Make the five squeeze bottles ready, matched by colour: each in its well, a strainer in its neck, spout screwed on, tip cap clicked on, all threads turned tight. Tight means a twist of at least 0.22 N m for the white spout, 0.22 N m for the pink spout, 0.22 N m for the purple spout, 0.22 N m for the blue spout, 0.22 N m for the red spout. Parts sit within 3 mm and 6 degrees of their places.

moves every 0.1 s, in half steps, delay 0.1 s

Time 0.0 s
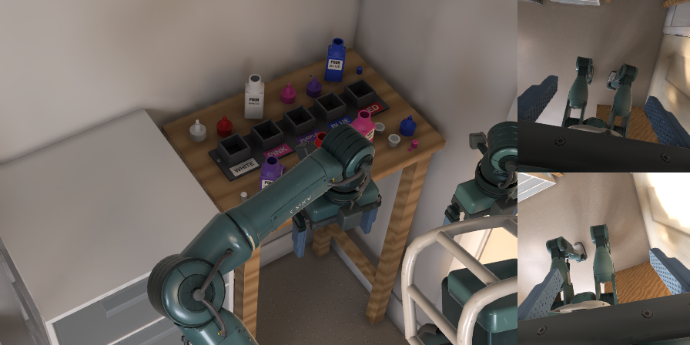C550 R599779451499600500592500540110e673726438 L536769439500600500591501540110e482727388

hold
B502500503
B507500512
B515500525
B523500538
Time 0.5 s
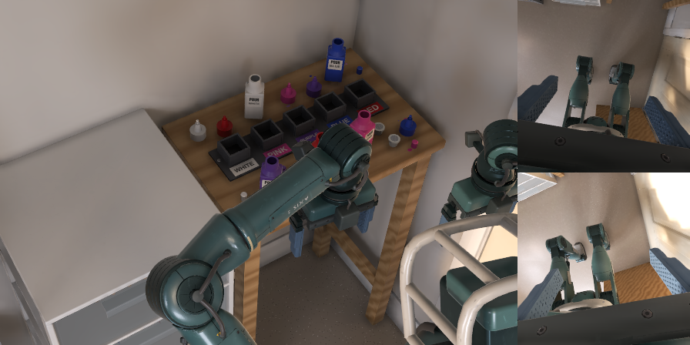C550 R597779453499600500591500542110e672726440 L534769439499600500591501543110e481727388

B530501549
B536501559
B541502567
B544502573
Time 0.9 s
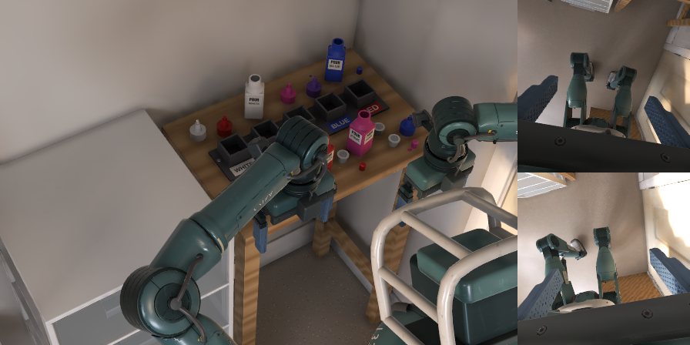C550 R577779466499600500583500556110e655726462 L517769443499600500583501556110e474727384

B546502577
B547502579
B547503579
B545503575
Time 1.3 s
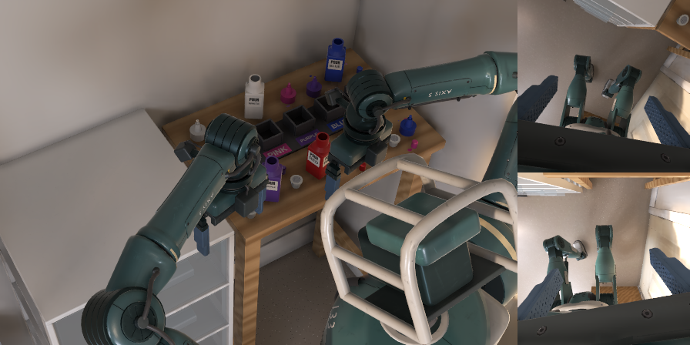C550 R545779479499600500568500573110e622726493 L491769443500600500568501573110e463727376

B543502571
B539501564
B533501555
B527501545
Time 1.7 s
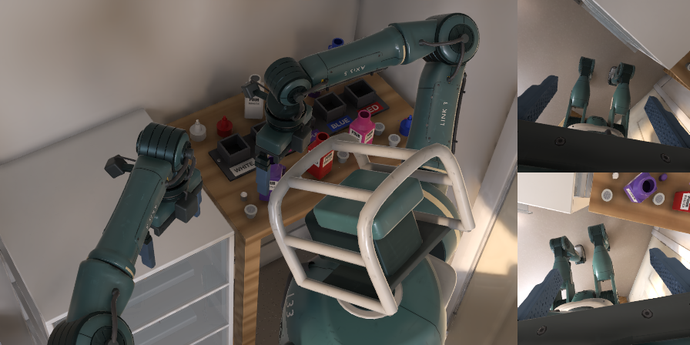C550 R514779484500600500552500585110e586726514 L469769438500600500552500585110e454727366

B520501534
B512500521
B505500509
hold
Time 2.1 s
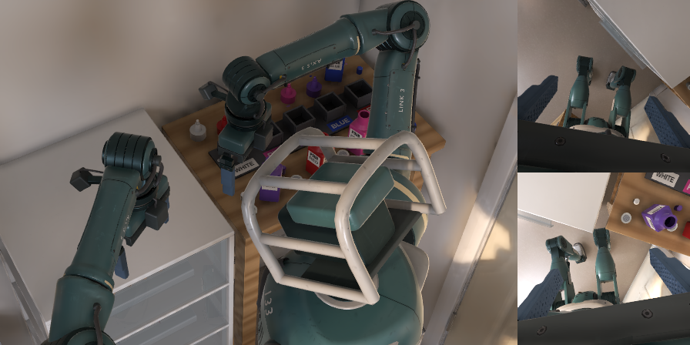C550 R500779484500600500544500590110e566726521 L460769434500600500544500590110e451727361

hold
hold
hold
R500500500500500500460
R500500500501504499460
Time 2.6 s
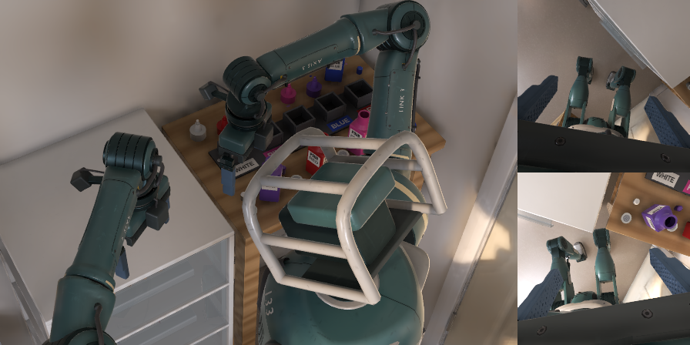C550 R501779484499600500545500590110e566726521 L460769434500600500544501590110e451727360

R503500503501518499460
R507500507500538500460
R516500518500562500465
R526500531500582500500
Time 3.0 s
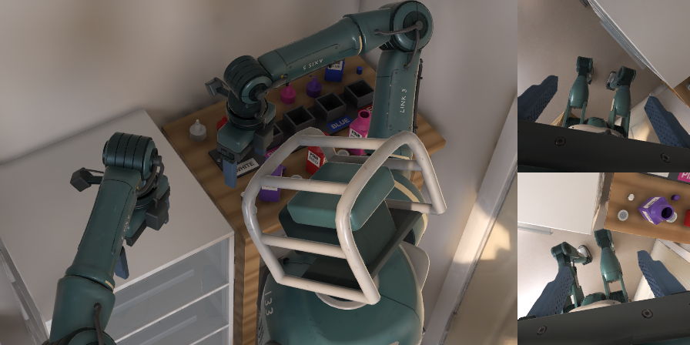C550 R502779485500600500561500579078e567726521 L460769434500600500544501590110e451727360

R534500539500592500500
R540500545500596500500
R542498546501596499500
R543498548501598499500
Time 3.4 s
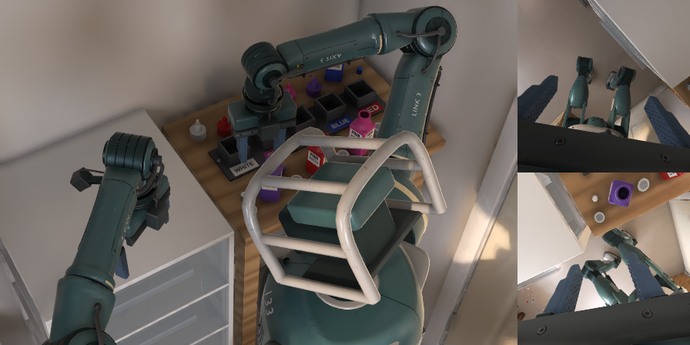C550 R509779494500600499597500523056e577728520 L460769434500600500544500590110e451727360

R542500549503598500500
R542500549503598500500
R542500546501598499500
R542498546500598500500
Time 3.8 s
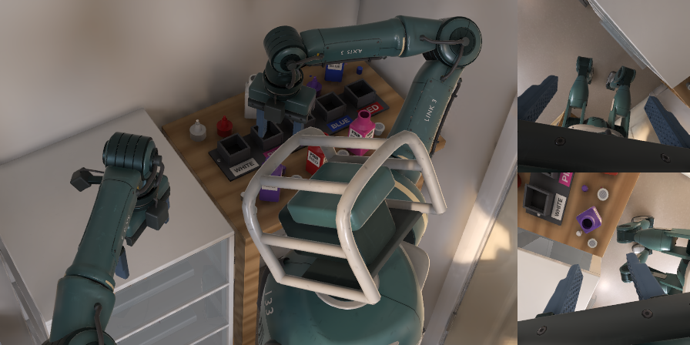C550 R518779504500600500589500454056e589732519 L460769434500600500544500590110e451727360

R542500546503596500500
R543504548503598500500e545502465
R542518549501598499500e542496460
R542534549501598499500e539496460
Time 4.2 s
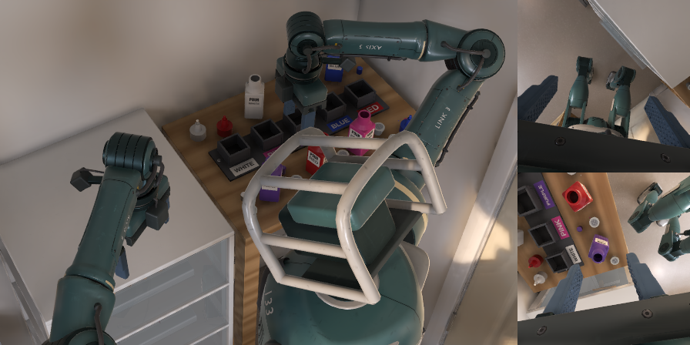C550 R526780514500600500536500407056e599735515 L460769434500600500544500590110e451727360

R543556548501596499500e533496463
R543572548503596500500e528496466
R540578545503592500500e525510483
R539572541501584499500e517508488
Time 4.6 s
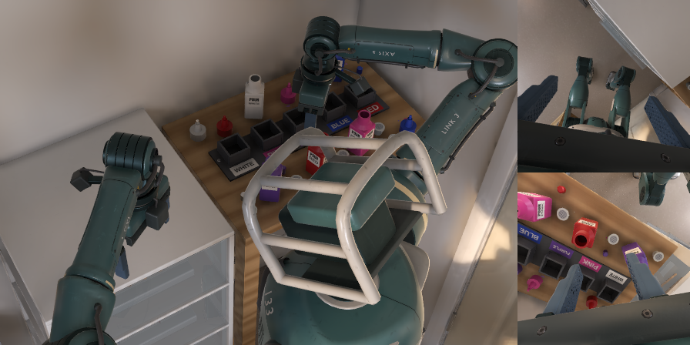C550 R535793525500600500467500406056e607735507 L460769434500600500544500590110e451727360

R529554531501564499500
R519534518501540499500
R509516508501518501500
R503506503500506500500
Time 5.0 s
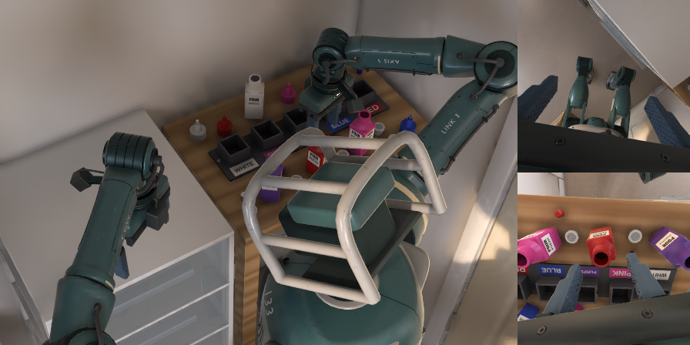C550 R540803530500600500432500427056e609735505 L460769434500600500544500590110e451727360

hold
hold
R500520500501502501500
R503544500501504501500
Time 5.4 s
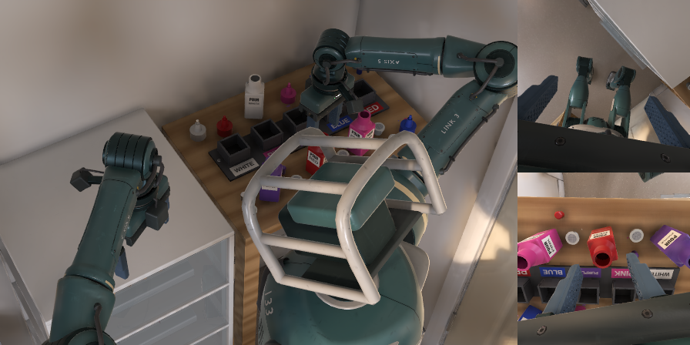C550 R540804530500600500431500428056e609735505 L460769434500600500544501590110e451727360

R503564500
R503570500
R500558500
R500538500
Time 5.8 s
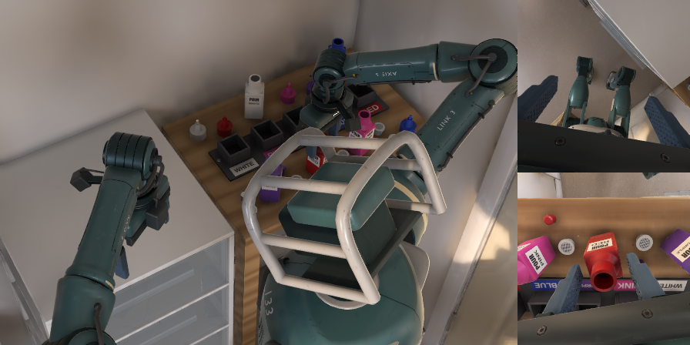C550 R540817530500600500430500429056e608737507 L460769434500600500544501590110e451727360

R500516500
R500504500
hold
R501500499500500500482
hold
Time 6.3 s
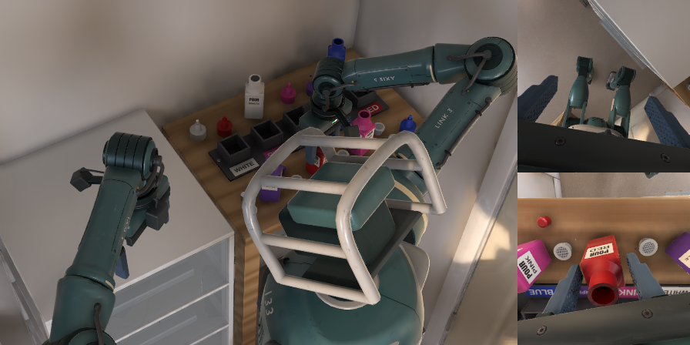C550 R540820530500600500430500429056e607737509 L460769434500600500544501590110e451727360

R500500500
hold
R499500501500500500494
hold
